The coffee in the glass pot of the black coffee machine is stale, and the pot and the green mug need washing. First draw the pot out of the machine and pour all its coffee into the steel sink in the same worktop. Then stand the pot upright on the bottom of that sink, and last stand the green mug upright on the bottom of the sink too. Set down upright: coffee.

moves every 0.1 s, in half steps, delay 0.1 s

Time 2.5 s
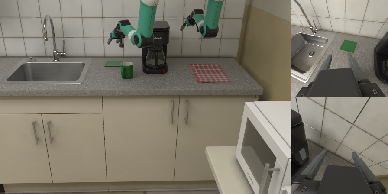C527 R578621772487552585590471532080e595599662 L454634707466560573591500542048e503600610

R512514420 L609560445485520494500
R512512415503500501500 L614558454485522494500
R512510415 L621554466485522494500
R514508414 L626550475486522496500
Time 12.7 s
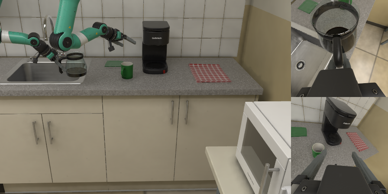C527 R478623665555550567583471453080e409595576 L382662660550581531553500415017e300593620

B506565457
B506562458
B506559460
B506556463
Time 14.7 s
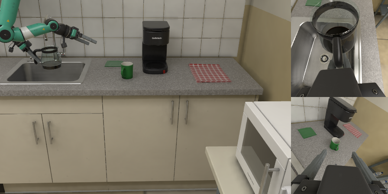C527 R427623667574550545563471428080e329595609 L335662695557581513522500403017e242593689

R500506500 L500502500
R500516500e500518500 L500514500e498516501
R500532500e500534500 L501528502e499534498
R500548500e500550500 L501544502e499548498
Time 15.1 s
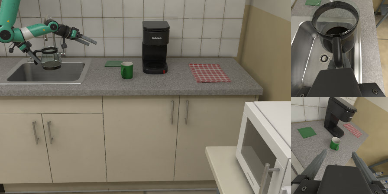C527 R427625667574550545563471428080e329595609 L335664695557581513522500403017e242593689

R500562500e500552500 L501556502e500554500
R500564500e500554500 L498560501e500554500
R500564500e500554500 L500560500e500554500
R500558500e500554500 L500554500e500554500
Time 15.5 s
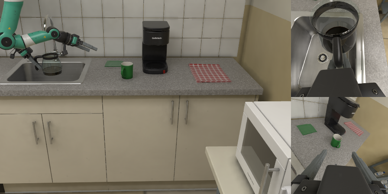C527 R427635667574550545563471428080e329604609 L335674695557581513522500403017e242602689

R500554500e500554500 L501550502e499554498
R500550500e500554500 L501546502e497552499
R500552500e500554500 L499548503e497552499
R500552500e500554500 L498548501e497552499
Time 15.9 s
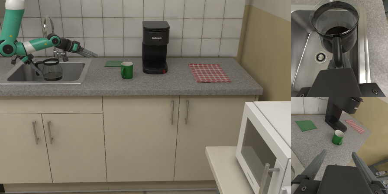C527 R427644667574550545563471428080e328613609 L335683695557581513522500402017e242611689

R500554500e500554500 L498550501e497552499
R500554500e500554500 L500548500e498552501
R500548500e500554500 L501544502e497552499
R500536500e502550499 L501532502e496546500
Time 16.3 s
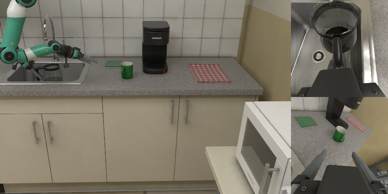C527 R427653667574550545563471428080e328622609 L335693695557581513522500403017e242620689

L501516502
hold
hold
R501502502
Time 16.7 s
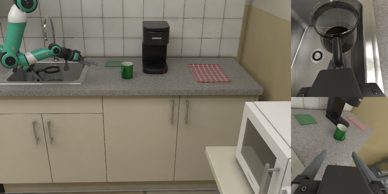C527 R427656667574550545563471428080e328629609 L335696695557581513522500403017e242626689

hold
hold
hold
L502500520507502501500
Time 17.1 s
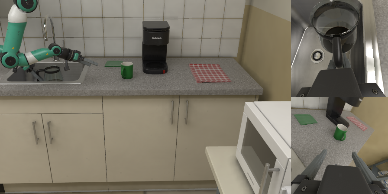C527 R427656667574550545563471428080e329629609 L335696695557581513522500403017e242626689

L502504540515502506500
L505508570525504509500
L509510594537506509500
L511510606543510508500
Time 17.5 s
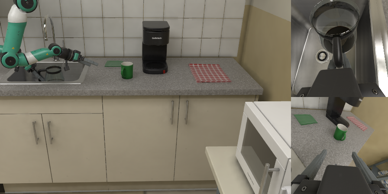C527 R427657667574550545563471428080e329629609 L335697700554582517521507402017e244627685

L512508608546512509500
L514504602548512508500
L515502597548512508500
L516498590548514508500
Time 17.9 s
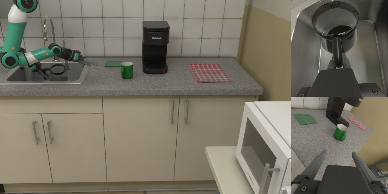C527 R427656667574550545563471428080e329629609 L337700720550578537512536407017e251630679

L518496584547514506500
L520494581548514503500
L522492575548514503500
L522492568546516504500
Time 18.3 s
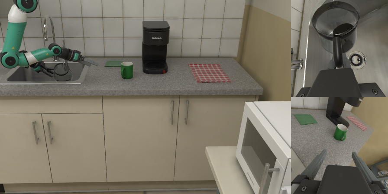C527 R427657667574550545563471428080e329629609 L340700734551568553503560420017e258632679

L522486559545516502500
L519476547541518504500
L516464532541520507500
L514454522541522511500
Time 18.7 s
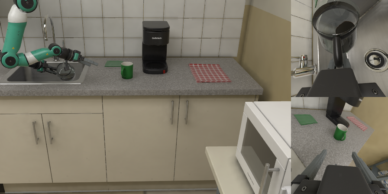C527 R427657668574550545563471428080e329629609 L344698744554555564494579438017e263633680

L514450517543522510500
L515450514540520510500
L513452511537518509500
L514454508534514508500
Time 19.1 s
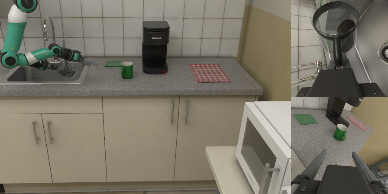C527 R427657667574550545563471428080e329629609 L346690747558543569480590461017e263633680

L512458505533512506500
R500500500 L511460503531512506500
L510464501530512504500
L508464498528510505500
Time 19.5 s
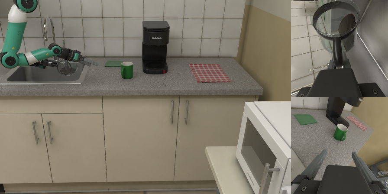C527 R427657667574550545563471428080e329629609 L348684748562533571473594480017e262633680

L510466497528510505500
L510466494528508505500
L508468493528508505500
L508468491529508502500
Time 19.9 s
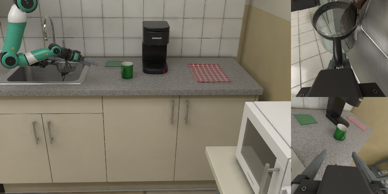C527 R427657667574550545563471428080e329629609 L349679747564525572468595496017e262633680

L508468491529508502500
L508470489529508502500
L507470487527508503500
L506472485529508502500
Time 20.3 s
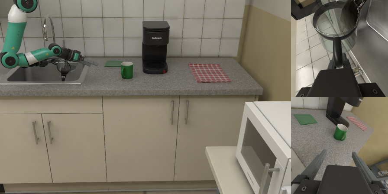C527 R427657667574550545563471428080e329629609 L350674746567513573465592515017e261633681

L504474486529506502500
L505476484529506502500
L505474484529506502500
L504476482529506502500
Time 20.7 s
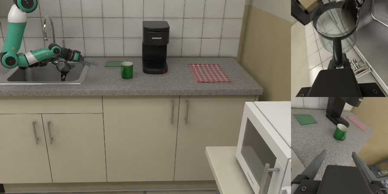C527 R427657667574550545563471428080e329629609 L351670743570503571464587532017e261633681

L501478481531506501500
L500480479530504499500
L500482479530504499500
L502484483525502500500
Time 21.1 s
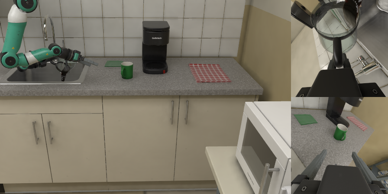C527 R427657667574550545563471428080e329629609 L351666740572492569464580548017e262633682

L501488486520502498500
L500492491511502499500
hold
hold
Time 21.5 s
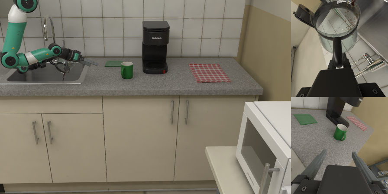C527 R427657667574550545563471428080e329629609 L351665737573485566464574557016e263634683

hold
hold
L500498500500500500500
hold
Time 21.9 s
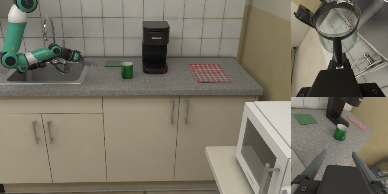C527 R427657667574550545563471428080e329629609 L351665737573485566464574557016e263634683

L499500503496496500500
L501502506489494501500
L500504509479490503500
L501508511469488502500
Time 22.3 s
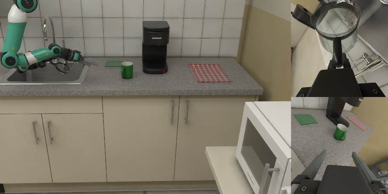C527 R427657667574550545563471428080e329629609 L351665738572489569461576553016e262634683

L499512510463486500500
L499518510458484498500
L496520509457484497500
L495522507456484495500
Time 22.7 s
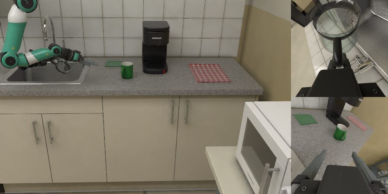C527 R427657667574550545563471428080e329629609 L351668740565506576456584531016e259633684

L493524504456484495500
L492526502455484493500
L489528501457482492500
L488528500456482491500
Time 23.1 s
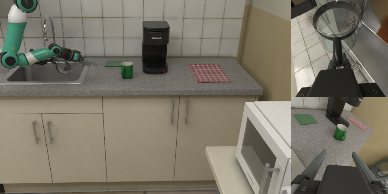C527 R427657667574550545563471428080e329629609 L349672741558525578456590504016e259633685

L489530497457482490500
L490530494456482488500
L489532492458482487500
L490532490458480487500
